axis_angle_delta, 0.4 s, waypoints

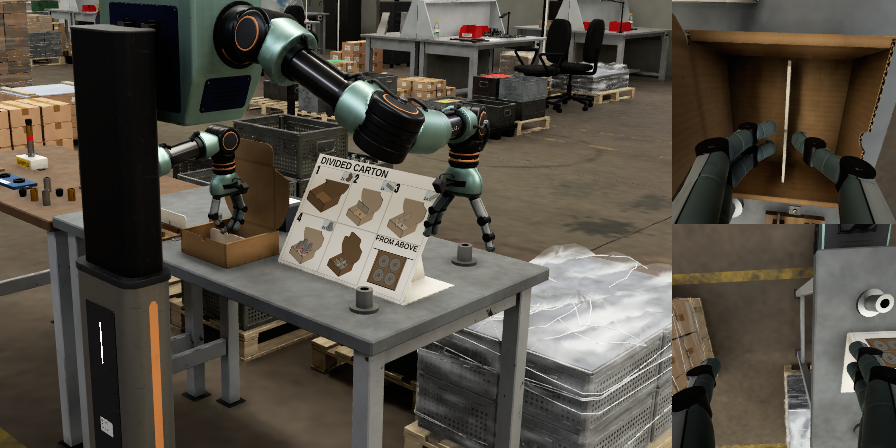R 384 -467 1028, 0 0 -100, 0 100 0, 126, tips 0 -75 146, 12 74 147, -12 74 147. L 376 265 896, 7 1 -100, -100 1 -7, 15, tips 0 17 146, 12 -16 147, -12 -16 147. Base. Camera -1034 -1488 1548, 69 67 -28, 70 -72 1

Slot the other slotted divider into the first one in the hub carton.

right position: 0.0 0.0 0.0
left position: 0.2 5.3 4.2; rotation: -0.12 0.99 0.01 0.1; gripper: 3.0; thumb: 0.0 0.8 -0.1; index: 0.0 -0.7 -0.1; middle: 0.0 -0.8 -0.1
base: 0.0 0.0 0.0
